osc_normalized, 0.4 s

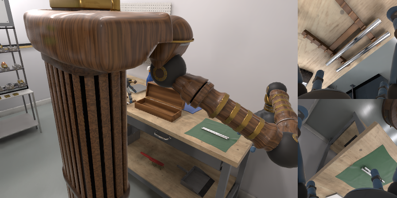R 602 -473 126, 0 0 -100, -7 100 0, 195, tips 0 -110 179, 146 0 157, 0 109 179, -146 0 157. L 491 596 48, 0 0 -100, 3 -100 0, 195, tips 0 110 179, 146 0 157, 0 -110 179, -146 0 157. Base. Camera -436 -684 724, 64 66 -40, 73 -69 3

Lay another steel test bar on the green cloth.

[0.000, 0.000, 0.000, 0.000, 0.000, 0.000, -1.00, 0.000, 0.000, 0.000, 0.000, 0.000, 0.000, 0.000, 0.000, 0.000, 0.000, 0.000, 0.000, 0.003, -0.004, -0.104, 0.000, 0.000, 0.000, -1.00, 0.000, 0.000, 0.000, 0.000, 0.000, 0.000, 0.000, 0.000, 0.000, 0.000, 0.000, 0.000, 0.000, 0.000, 0.000]
